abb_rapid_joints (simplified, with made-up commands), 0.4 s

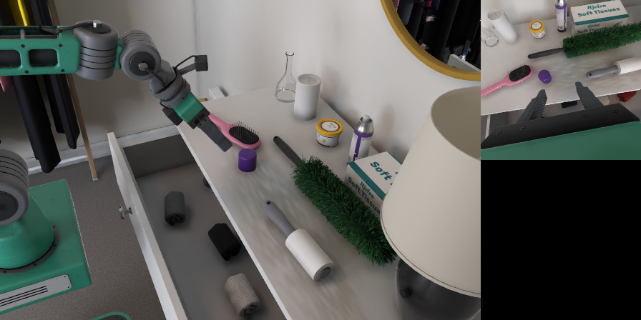R joints 4 -29 22 113 1 41 -8, 511 -35 343, 55 -5 -83, 4 -100 8, 66. Torso joints 507. Camera 213 -820 967, 32 70 -64, 92 -40 1
MoveAbsJ [4.0,-29.1,21.8,112.7,0.7,40.8,-8.1], v10, fine, tool0;
g_MoveTo 65.9;
Set_torso [506.6];

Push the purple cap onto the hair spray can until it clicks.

MoveAbsJ [-1.3,-27.3,31.0,118.5,0.1,10.6,-1.3], v300, fine, tool0;
